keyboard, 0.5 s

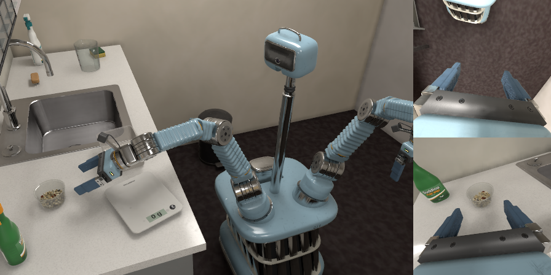R -383 724 808, -89 42 -16, -17 0 99, 94. L 672 779 894, 0 100 0, 94 0 34, 94. Camera 1711, 0 58 82, 100 0 0

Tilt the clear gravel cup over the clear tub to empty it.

R> a45 f28 s11 j2
